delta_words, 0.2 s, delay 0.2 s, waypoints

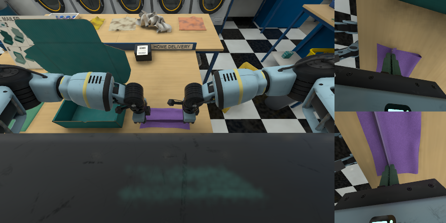R 96 537 259, -1 100 0, 1 0 100, 2. L -123 537 258, 0 100 0, 1 0 100, 2. Base. Head 0 60. Camera 560, 0 87 50, 100 0 0

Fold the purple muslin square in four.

R right 1 tipaway 0 close 2 L away 1 tipaway 0 close 2 B500500500 E500497
